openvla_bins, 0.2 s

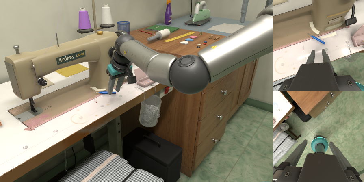R 466 -285 914, 1 88 47, 100 -5 6, 80. L -87 -4 893, -24 61 76, 81 -30 50, 24. Camera 502, -1 -88 -47

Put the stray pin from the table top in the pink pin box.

128 128 128 128 128 128 255 96 131 123 132 134 134 77
